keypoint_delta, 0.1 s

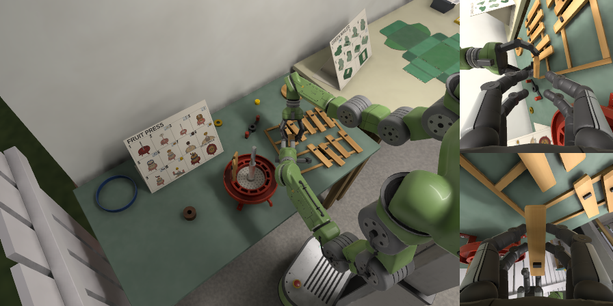R 285 1146 864, 3 84 -54, 99 -12 -12, 25, tips 18 -20 146, 18 20 147, -18 21 146, -18 -20 146. L 248 1089 761, 17 53 83, 4 84 -54, 26, tips 18 21 146, 18 -21 147, -18 -21 146, -18 21 147. Base. Camera 1220, 0 83 56, 100 0 0

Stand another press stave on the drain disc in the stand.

R500500500515498498486501502t500514495i500479492m500481493r500520492 L501503504499497502500504497t500497500i500503500m500503500r500497500 B500500500
